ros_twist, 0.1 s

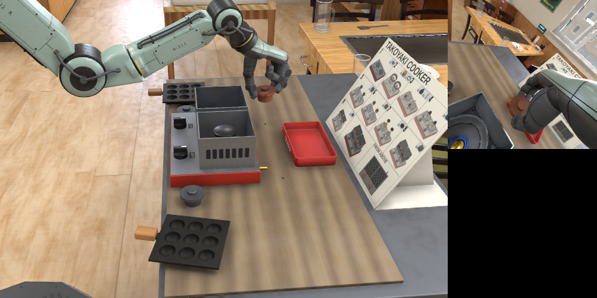R 767 -121 166, 6 0 -100, 100 2 6, 49, tips 20 22 148, 31 91 150, 8 90 149, -13 52 68. Camera 95 -1100 719, 41 74 -53, 87 -49 0

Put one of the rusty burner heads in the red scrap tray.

twist: {linear: {x: 0.157, y: -0.094, z: -0.130}, angular: {x: 0.02, y: -0.10, z: -0.66}}
gripper: {position: 0.034}
thumb: {thumb_x: 0.000, thumb_y: 0.000, thumb_z: 0.000}
index: {index_x: 0.000, index_y: 0.000, index_z: 0.000}
middle: {middle_x: 0.000, middle_y: 0.000, middle_z: 0.000}
ring: {ring_x: 0.000, ring_y: 0.000, ring_z: 0.000}
